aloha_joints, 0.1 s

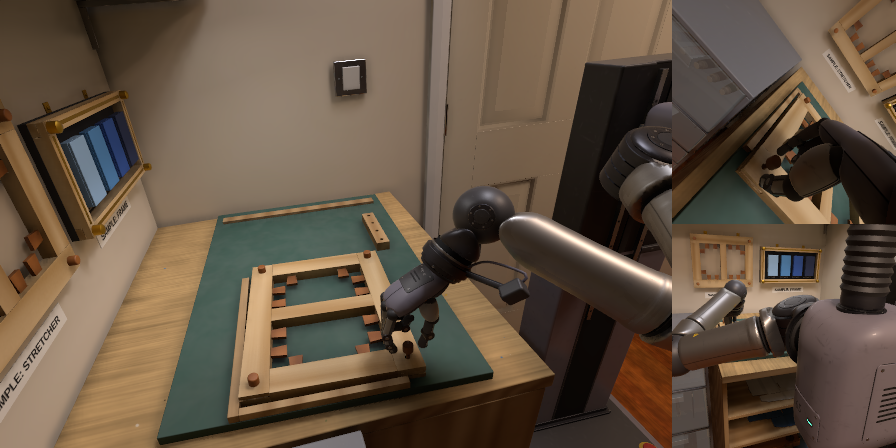R joints 69 15 -97 123 125 -83 -39, 159 -573 61, 0 0 -100, -2 -100 0, 17, tips 13 18 105, 13 60 106, 6 36 62, -8 34 55. Torso joints 715. Base. Camera 513 -708 449, -88 13 -46, 18 98 -8
[1.209, 0.256, -1.698, 2.138, 2.186, -1.445, -0.689, 0.21, 0.013, 0.018, 0.105, 0.013, 0.060, 0.106, 0.006, 0.036, 0.062, -0.008, 0.034, 0.055, 0.715, 0.000, 0.000, 0.000]

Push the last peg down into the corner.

[1.215, 0.275, -1.739, 2.135, 2.162, -1.480, -0.684, 0.22, 0.013, 0.018, 0.105, 0.013, 0.060, 0.106, 0.006, 0.036, 0.062, -0.008, 0.034, 0.056, 0.715, 0.000, 0.000, 0.000]
